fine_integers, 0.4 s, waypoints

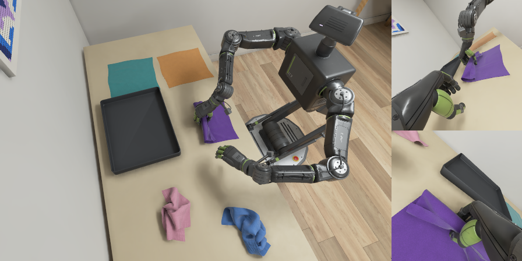R 593 0 795, -1 1 -100, 100 -4 -1, 18, tips 15 30 124, 21 64 126, 4 63 125, -12 59 122, -28 60 109. L 573 239 844, 18 -39 -90, -39 81 -43, 32, tips 15 -24 125, 21 -70 126, 4 -70 125, -13 -71 122, -28 -73 109. Base. Camera 861 637 1835, -17 -49 -85, -95 32 0
59345,-8,79509,-22494,-21714,26,1845,1523,2981,12399,2110,6390,12561,395,6263,12536,-1229,5869,12212,-2772,5979,10934,57323,23879,84399,-6644,29006,-6519,3171,1489,-2359,12457,2118,-7043,12559,401,-7015,12532,-1250,-7072,12173,-2780,-7281,10942,0,0,0

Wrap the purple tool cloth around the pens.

59331,-2,79498,-22491,-21712,38,20,1621,3873,12201,2109,5877,12362,395,5962,12436,-1229,5769,12112,-2769,5965,10935,57332,23878,84399,-6640,29002,-6515,3183,1502,-2347,12459,2115,-7049,12557,404,-7021,12528,-1248,-7067,12169,-2769,-7240,10941,10,-20,0
